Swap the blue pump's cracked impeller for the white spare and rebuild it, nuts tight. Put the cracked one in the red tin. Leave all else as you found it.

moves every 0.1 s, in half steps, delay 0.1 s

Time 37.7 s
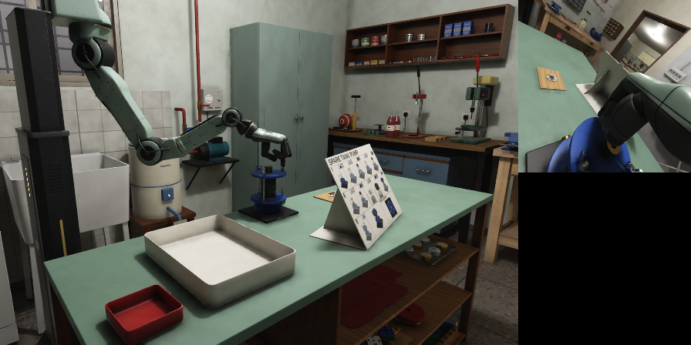C513 R524566580531595497595469492000t528553596i523558649m507553590r487549580e398554585

R478470501
R452482503
R428494505
R426502505
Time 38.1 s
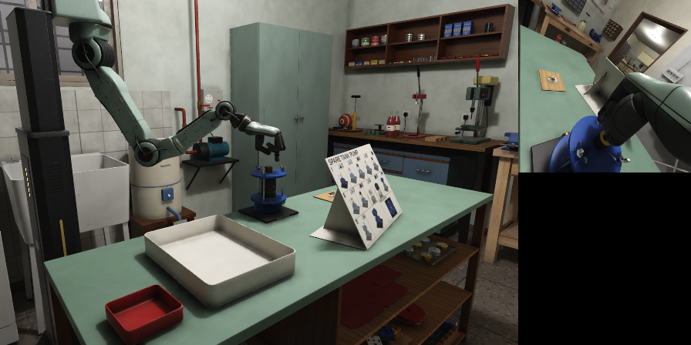C513 R516559580531595497595469492000t528553596i523558649m507553590r487549580e396555585

R437506506
R464524504
R486540501
R496540500
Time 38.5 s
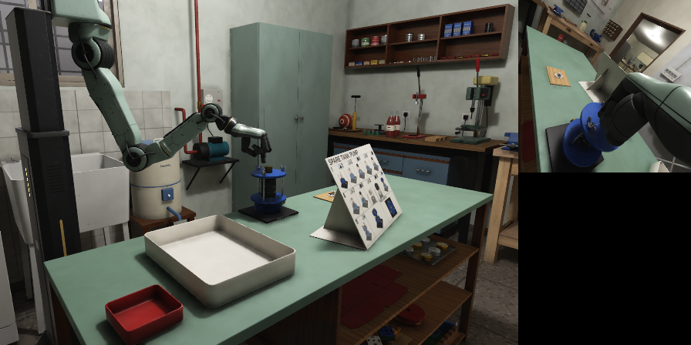C513 R505563581531595497595469492000t528553596i523558649m507553590r487549580e385560586

R498530502
R499514512
R500502524
R496500528
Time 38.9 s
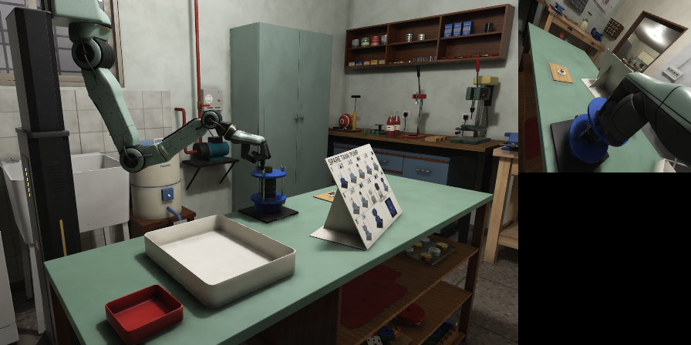C513 R505568583531595497595469492000t528553596i523559649m507553590r487549580e381561586

R490500525
R480500523i500498499
R473500516i500497499
R470500504
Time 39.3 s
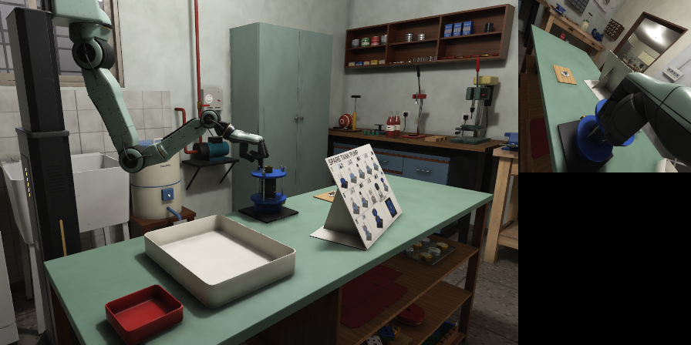C513 R503568587531595497595469492000t528553596i523560650m507553590r487549580e380562588

R471500490i500498499
R477500476i500497499
R488500469
R502500466
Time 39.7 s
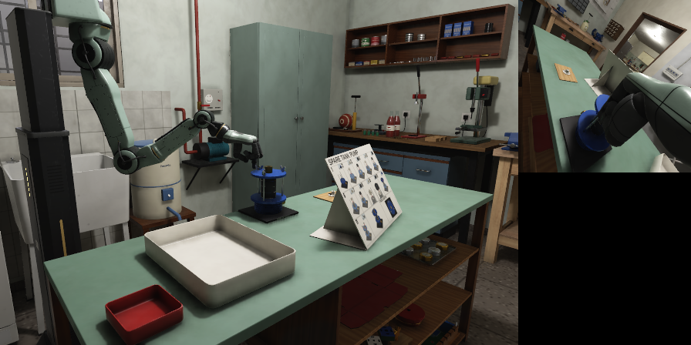C513 R497568586531595497595469492000t528553596i523556649m507553590r487549580e374563588

R512500469i500499500
R522500475i500501500
R529498484
R532498498i500502501
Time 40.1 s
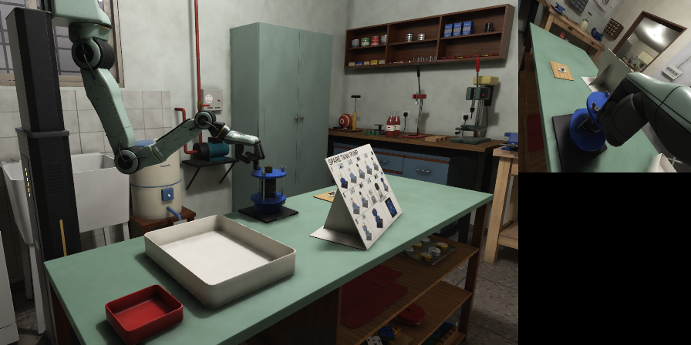C513 R500568579531595497595469492000t528553596i524553647m507553590r487549580e377563586

R529500510
R523500522i499504502
R514500533i499506502
R500500538i499505501
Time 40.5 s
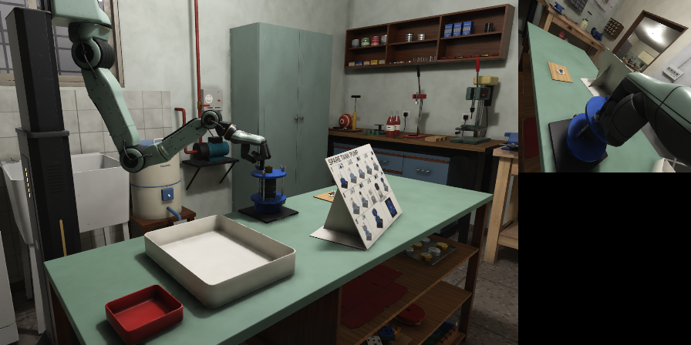C513 R505568581530595497595469492000t528553596i523556649m507553590r487549580e382561586

R487500539
R476500529
R469500516i499502501
R468500502
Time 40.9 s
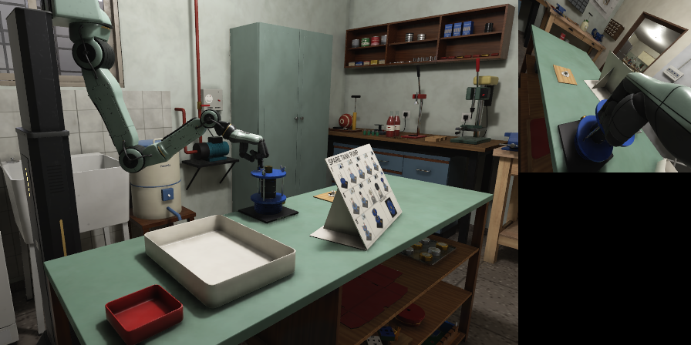C513 R503568588531595497595469492000t528553596i523559649m507553590r487549580e380562588

R473500488i500499500
R479500477i500499500
R488498469i500498499
R500500466i500496499
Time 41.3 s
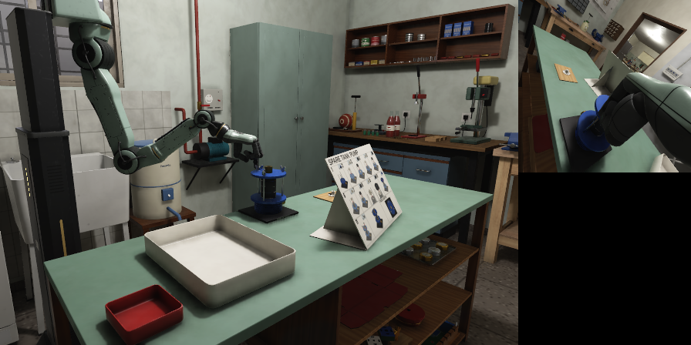C513 R497567585531595497595469492000t528553596i522562650m507553590r487549580e375563588

R512500465
R524500473i500498500
R531498484i500499500
R532500498i499502501
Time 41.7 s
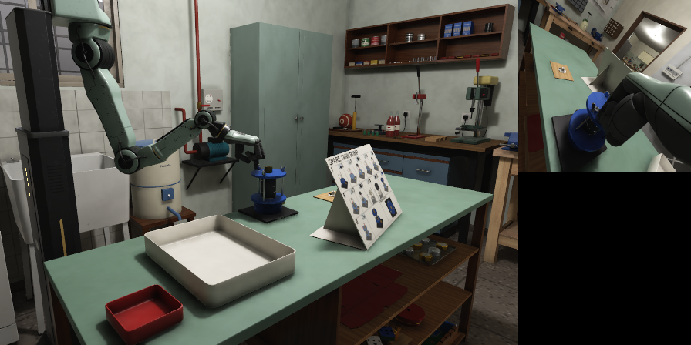C513 R500568579531595497595469492000t528553596i524554648m507553590r487549580e377563586

R529500512i499504501
R519500523
R510500529i499503501
R504500524i499504501
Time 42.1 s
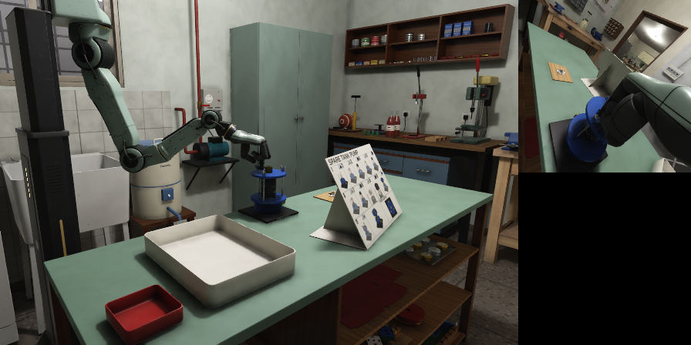C513 R505567581531595497595469491000t528553597i523557649m507553590r487549580e382561586

Ri499502501
hold
hold
hold
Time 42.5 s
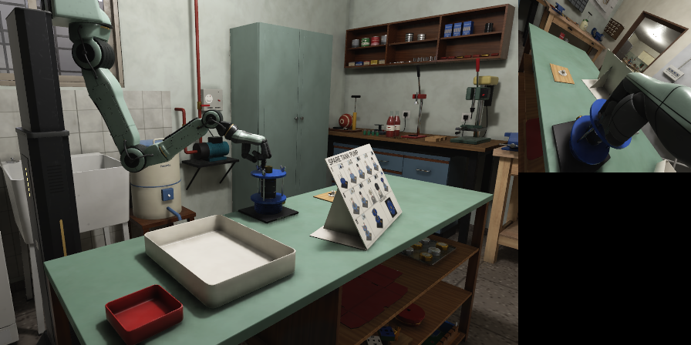C513 R505568584531595497595469492000t528553596i523560650m507553590r487549580e382561587

R493498514i500499500
R486498525i499500500
R478500525i500498499
R471500514i501495499
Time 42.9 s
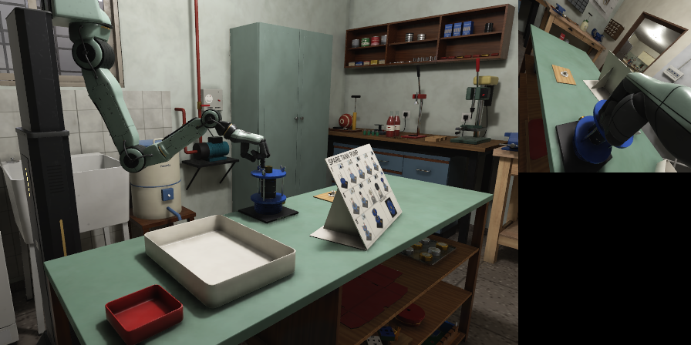C513 R503567587531595497595469492000t528553596i522562650m507553590r487549580e381562588

R468500500i500497499
R471500486i500497499
R480498475
R492498467i500496499
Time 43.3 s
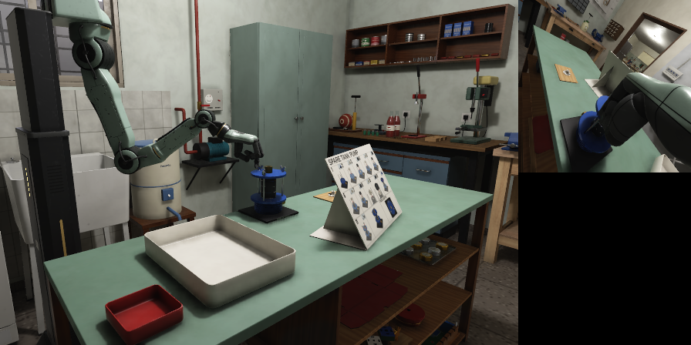C513 R497567586531595497595469492000t528553596i522562650m507553590r487549580e375563588

R506500466i500497499
R516500467i500496499
R526500476i501496498
R533498488i500499500
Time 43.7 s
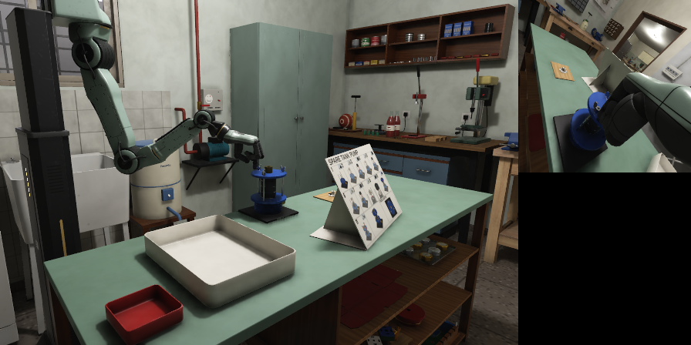C513 R499567580531595497595469492000t528553596i524553647m507553590r487549580e376563586

R532500504i499502501
R527500518i499505502
R518500529i499505501
R508500537i500502500
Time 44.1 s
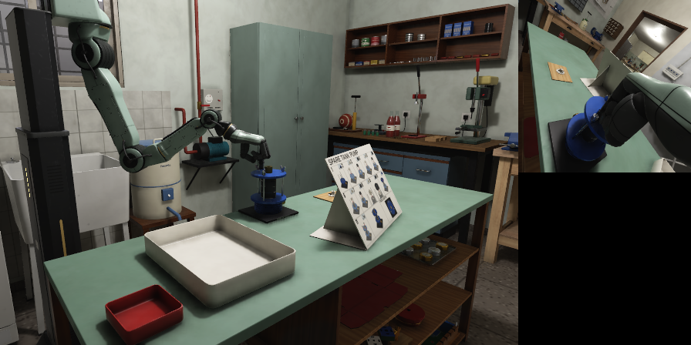C513 R505567581531595497595469492000t528552597i523556648m507553590r487549580e382561586

R491500540i500502500
R480500535i499502500
R471500522i499502500
R467500508i499502500
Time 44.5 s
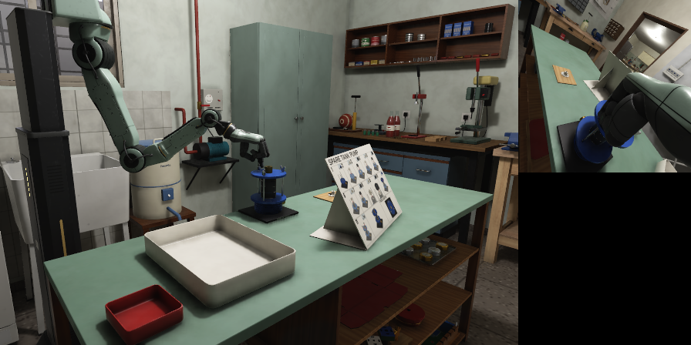C513 R503567588531595497595469492000t528552597i523558649m507553590r487549580e380562588

R471500490
R475500478i499502501
R486500469i499503501
R498500466i500501500
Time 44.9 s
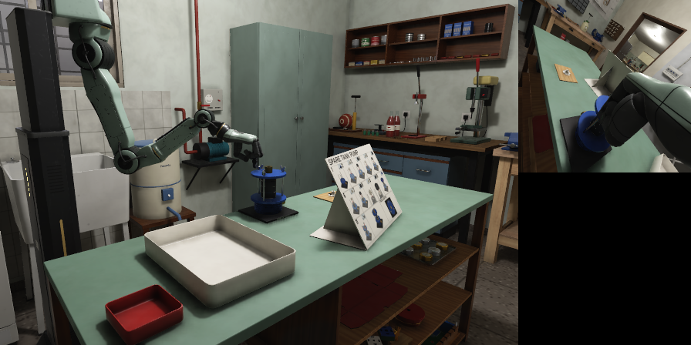C513 R497567586531595497595469492000t528553597i523558649m507553590r487549580e375563588

R512500467
R522500471i500499500
R529498484i499504501
R534498496i499504501
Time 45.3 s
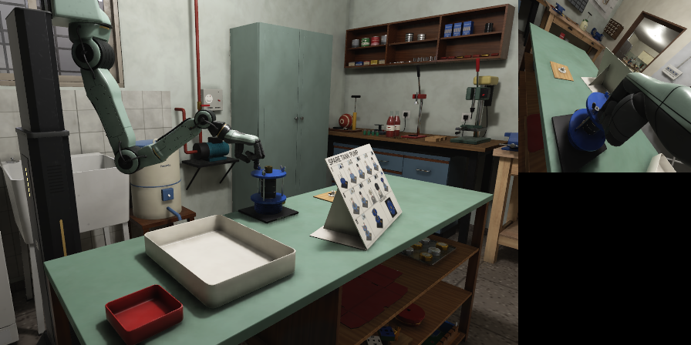C513 R499567580531595497595469492000t528553596i524555648m507553590r487549580e377563586

R529500510
R523500524i498507503
R512500533i498508502
R500500536i499504501
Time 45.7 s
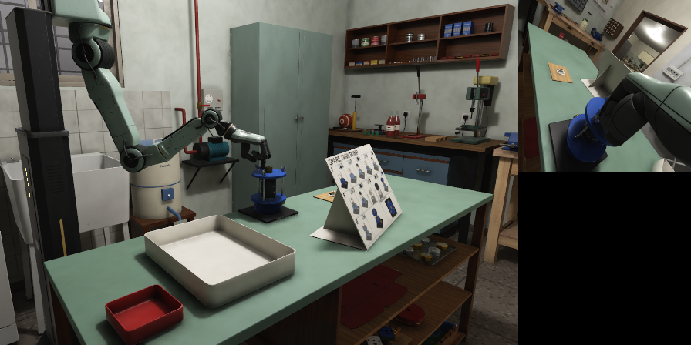C513 R505567581531595497595469492000t528553596i523558649m507553590r487549580e382561586

R486500535i500497498
R476500527
R471500512
R470500498i500501501
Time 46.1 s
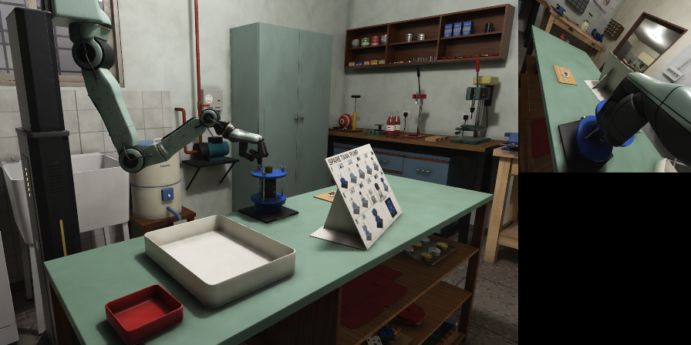C513 R502567588531595497595469492000t528553596i523557649m507553590r487549580e380562588

R475500484
R482500475
R494498470i499500500
R504500468i500499500
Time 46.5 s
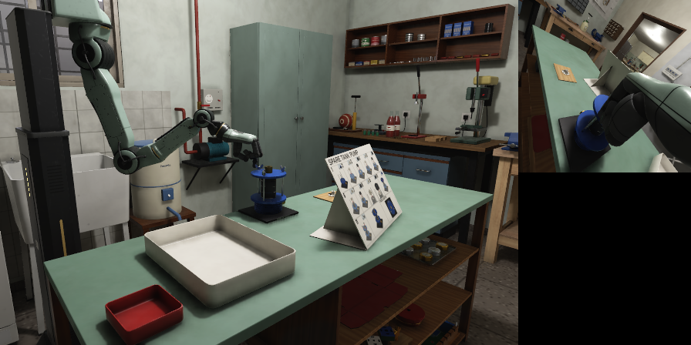C513 R497567585531595497595469492000t528553596i523558649m507553590r487549580e375563587

R516500471i500499500
R525500480
R527500492
R522500501
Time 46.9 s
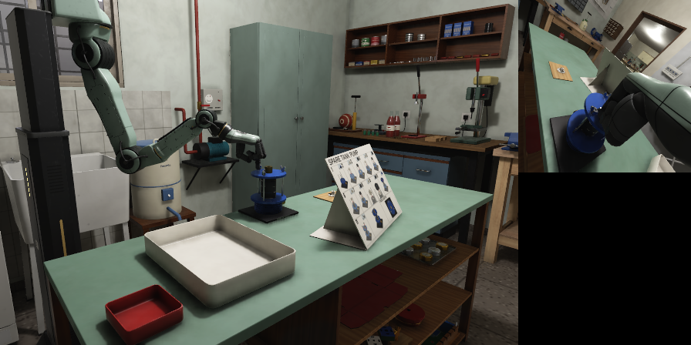C513 R500567579531595497595469492000t528553596i523558649m507553590r487549580e378562586

R516498507
R511498509
R507500508
R505500508
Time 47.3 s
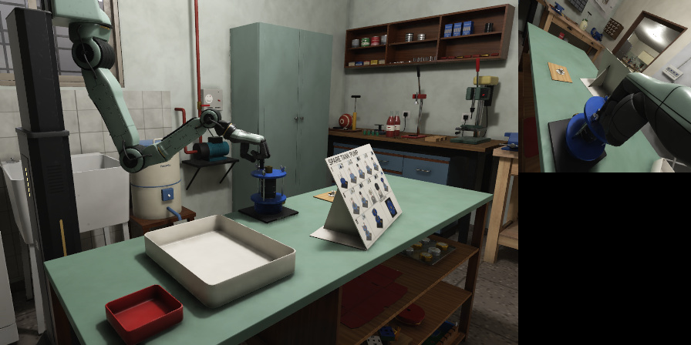C513 R504567580531595497595469492000t528553596i523558649m507553590r487549580e381561586

hold
hold
hold
R500486500502506504500
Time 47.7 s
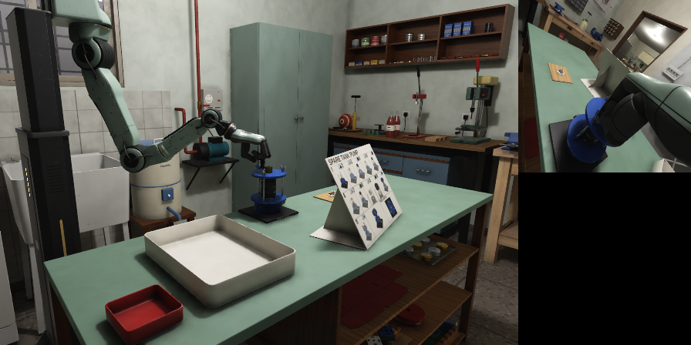C513 R505567581531595497595469492000t528553596i523558649m507553590r487549580e382561586

R502470500503512508500
R504458498505516514500
R507458492505522520500
R511464481505524522500
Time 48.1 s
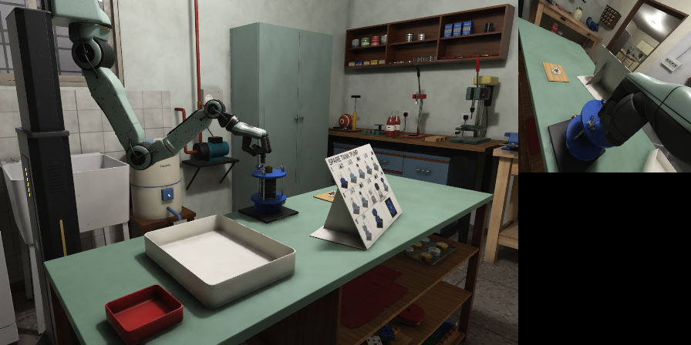C513 R505560581523597497596477481000t528553596i523558649m507553590r487549580e388559586

R514472469505524522500
R517476461505524520500
R517480457505522520500
R512484463503518514500
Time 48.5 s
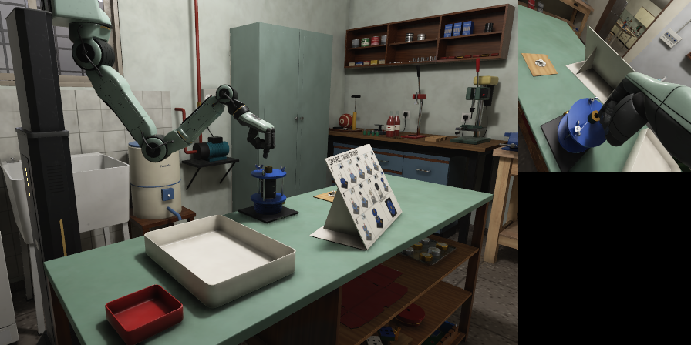C513 R507555575508600498593492465000t528553596i523558649m507553590r487549580e403551586

R508486474501510508500
R503492488500504504500
hold
R500500502500500500500
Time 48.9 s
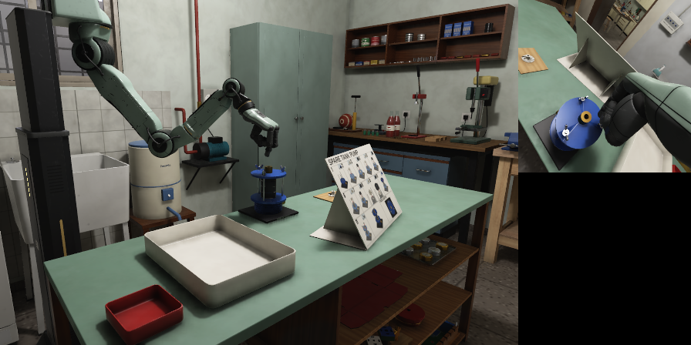C513 R509552569500600500590500456000t528553596i523558649m507553590r487549580e410546583

hold
Ri500501500
Rt499500509i499510503m500500505
Rt497491534i499531506m499506526
Rt494463550i502546504m499533550
